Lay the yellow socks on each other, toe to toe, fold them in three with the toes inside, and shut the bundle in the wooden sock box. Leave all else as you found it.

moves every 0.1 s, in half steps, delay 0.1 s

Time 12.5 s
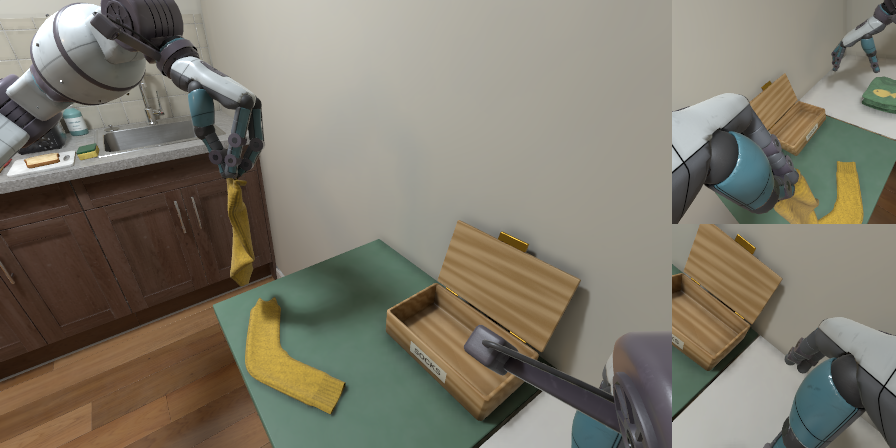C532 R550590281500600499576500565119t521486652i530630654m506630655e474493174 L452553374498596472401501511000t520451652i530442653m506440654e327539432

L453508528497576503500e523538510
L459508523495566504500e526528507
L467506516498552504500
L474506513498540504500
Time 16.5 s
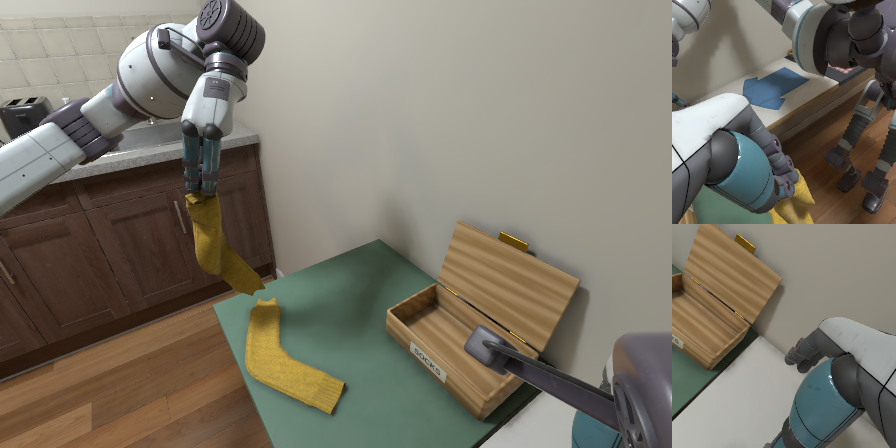C532 R550590281500600499576500565119t521486652i530630654m506630655e474492174 L440557370470595492477500597000t519451652i530442653m506439654e357551433

hold
hold
hold
hold
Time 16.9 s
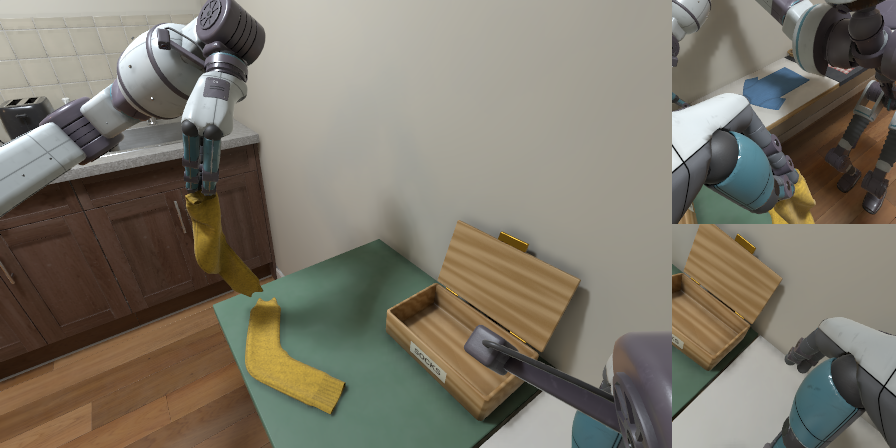C532 R550590281500600499576500565119t521486652i530630654m506630655e474492174 L440557370470595492477501597000t519451652i530442653m506439654e357551433

hold
hold
hold
hold
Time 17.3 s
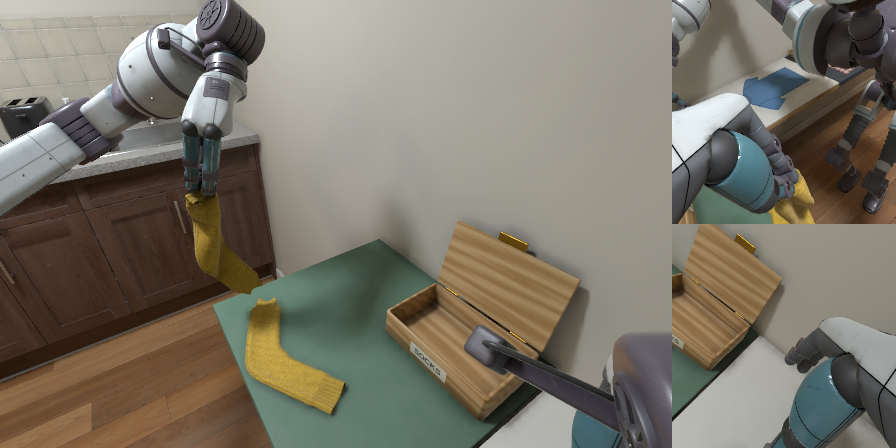C532 R550590281500600499576500565119t521486652i530630654m506630655e474492174 L440557370470595492477501597000t519451652i530442653m506439654e357551433

hold
hold
hold
hold
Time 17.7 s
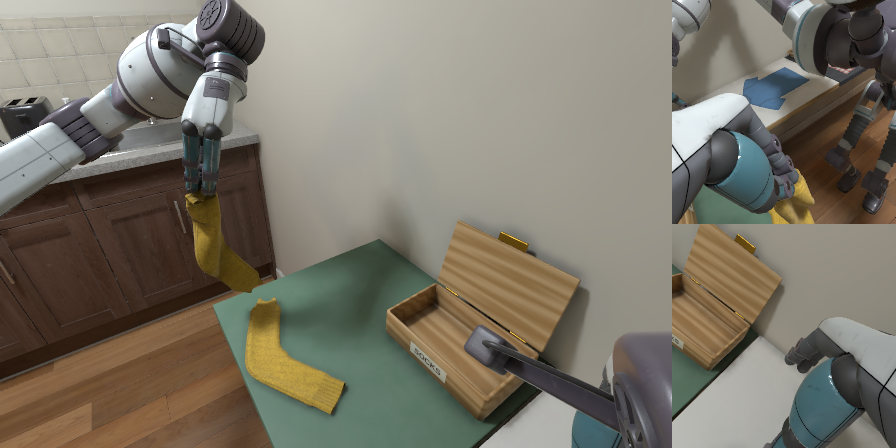C532 R550590281500600499576500565119t521486652i530630654m506630655e474492174 L440557370470595492477501597000t519451652i530442653m506439654e357551433

hold
hold
hold
hold
